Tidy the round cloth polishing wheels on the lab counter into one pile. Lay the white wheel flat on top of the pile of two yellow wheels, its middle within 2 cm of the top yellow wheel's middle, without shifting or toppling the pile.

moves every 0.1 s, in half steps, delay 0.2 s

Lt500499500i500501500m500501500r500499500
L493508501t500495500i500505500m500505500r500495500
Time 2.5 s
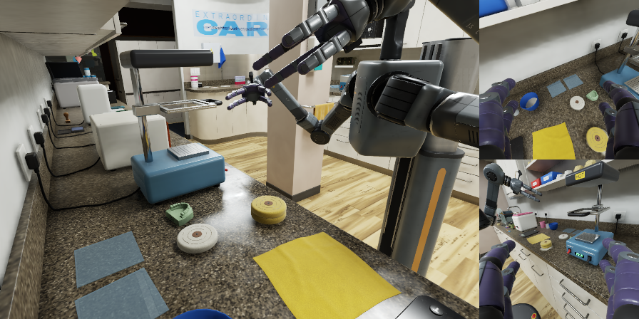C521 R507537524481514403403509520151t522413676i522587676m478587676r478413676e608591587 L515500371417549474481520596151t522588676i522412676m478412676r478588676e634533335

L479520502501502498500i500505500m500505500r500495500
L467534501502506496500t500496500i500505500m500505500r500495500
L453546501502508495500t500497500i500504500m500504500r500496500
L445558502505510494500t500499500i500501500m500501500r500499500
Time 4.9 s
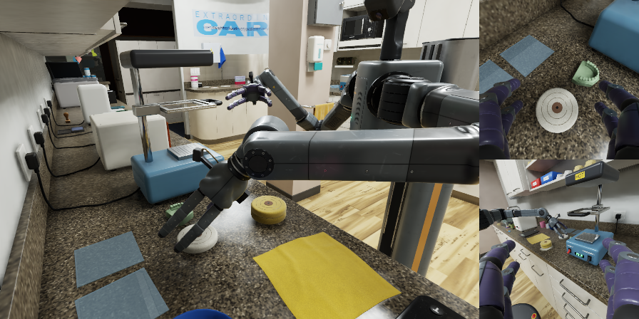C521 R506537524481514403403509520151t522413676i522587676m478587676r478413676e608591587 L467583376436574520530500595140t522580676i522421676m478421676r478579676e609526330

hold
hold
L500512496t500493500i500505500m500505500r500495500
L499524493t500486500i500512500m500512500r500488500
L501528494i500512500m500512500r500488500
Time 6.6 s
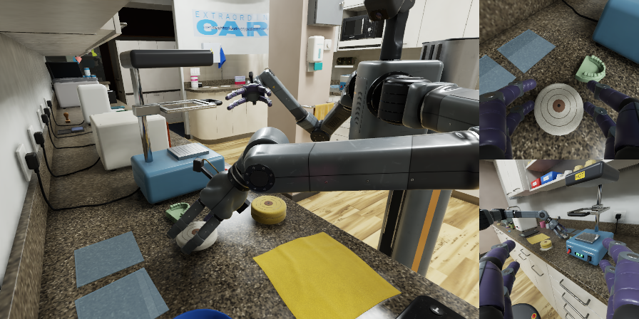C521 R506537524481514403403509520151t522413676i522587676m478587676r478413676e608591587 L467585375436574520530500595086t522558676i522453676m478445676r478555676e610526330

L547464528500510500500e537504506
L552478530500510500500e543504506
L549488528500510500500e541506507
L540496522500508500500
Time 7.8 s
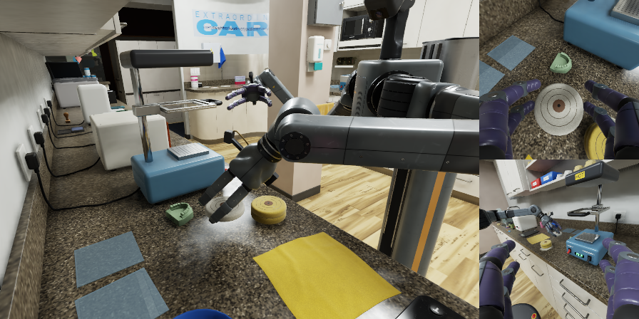C521 R506537524481514403403509520151t522413676i522587676m478587676r478413676e608590587 L484575384439575527540500591077t522554676i522458675m478445676r478555676e624528332

L526494516500506500500
L540492522500508500500
L551492529500512500500
L559492535500518500500
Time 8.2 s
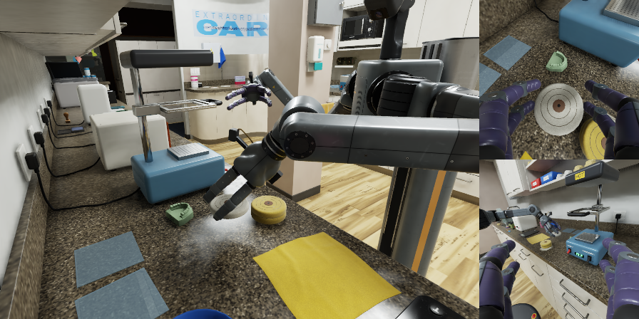C521 R506537524481514403403509520151t522413676i522587676m478587676r478413676e608590587 L489574387440574529544500590077t522554676i522458675m478445676r478555676e628528333

L562494537500520500500e548516519
L559498535503518499500
L553504533503514499500
L546510529
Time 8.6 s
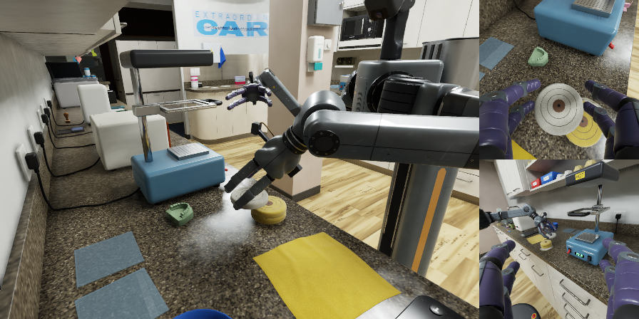C521 R507537524481514403403509520151t522413676i522587676m478587676r478413676e608591587 L502572395444574537555500583077t522554676i522458675m478445676r478555676e639531337

L540514524500504500500
L528520517
L516524509e516506509
L506522505
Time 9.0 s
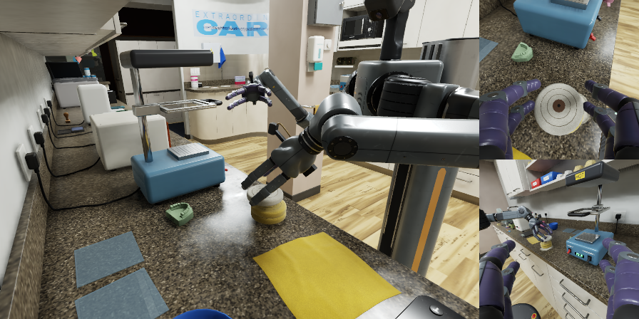C521 R507537525481514403403509520151t522413676i522587676m478587676r478413676e608591587 L511576401445574539558500581077t522554676i522458675m478445676r478555676e647530341

L502516501
hold
hold
L500500500
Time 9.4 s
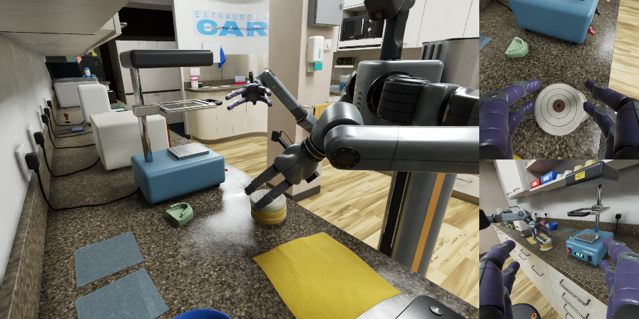C521 R506537524481514403403509520151t522413676i522587676m478587676r478413676e608591587 L512579401446574539559500581077t522554676i522458675m478445676r478555676e648531342

hold
Lm500511500r500489500
L500498500t500505501i500492502m500503501r500497501
L500494500t500515501i500477502m500489501r500511501
L503484499t500520500i500468501m500479500r500521500
L503472497t500517499i500473499m500479499r500521499
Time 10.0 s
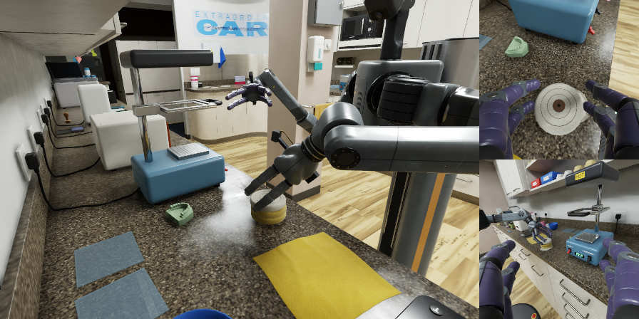C521 R507537524481514403403509520151t522413676i522587676m478587676r478413676e608591587 L512579401446574539559500581091t522560677i522450677m478443677r478557677e648531342

L510458493r500513499
L516448488m500495499e518508513
L526444481e526516520
L532446477e532516525
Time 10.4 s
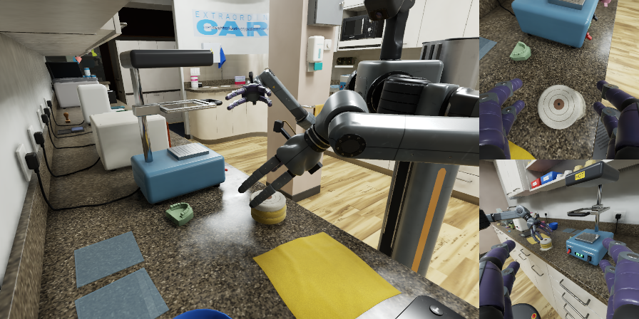C521 R506537524481514403403509520151t522413676i522587676m478587676r478413676e608591587 L514570400446574539559500581134t522577676i522423676m478423676r478577676e651532343

L534454478e530512526
L533464480e526520525
L523474482e508556517
L515482487e485582509
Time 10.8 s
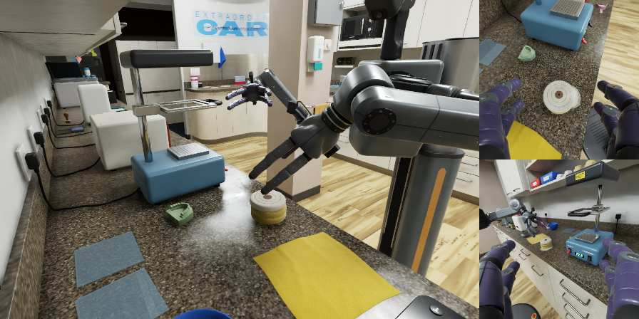C521 R507537525481514403403509520151t522413676i522587676m478587676r478413676e608591587 L521560395445574539559500581135t522577676i522423676m478423676r478577676e658536349

L509486491e474576504
L504492495499500497500e479540497
hold
hold
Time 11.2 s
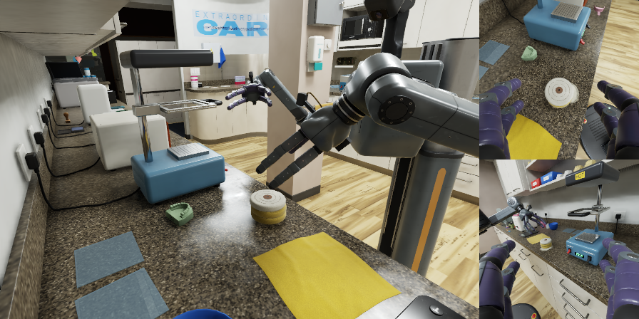C521 R506537524481514403403509520151t522413676i522587676m478587676r478413676e608591587 L523557392446574539559500581135t522577676i522423676m478423676r478577676e655550351

hold
hold
hold
hold
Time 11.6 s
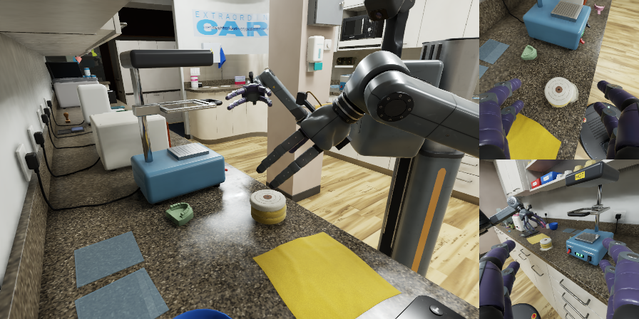C521 R507537524481514403403509520151t522413676i522587676m478587676r478413676e608591587 L523557393446575539559500581135t522577676i522423676m478423676r478577676e655550350

L500500500
hold
hold
hold
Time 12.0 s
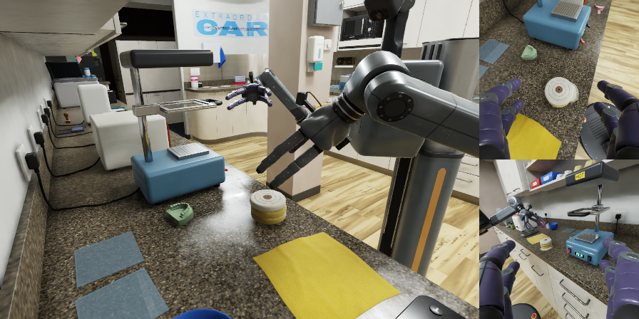C521 R507537525481514403403509520151t522413676i522587676m478587676r478413676e608591587 L523557393446575539559500581135t522577676i522423676m478423676r478577676e655550350

hold
hold
hold
hold
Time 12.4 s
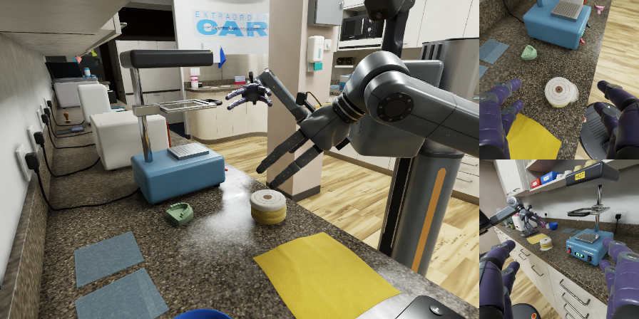C521 R507537524481514403403509520151t522413676i522587676m478587676r478413676e608591587 L523557393446575539559500581135t522577676i522423676m478423676r478577676e655550350

done
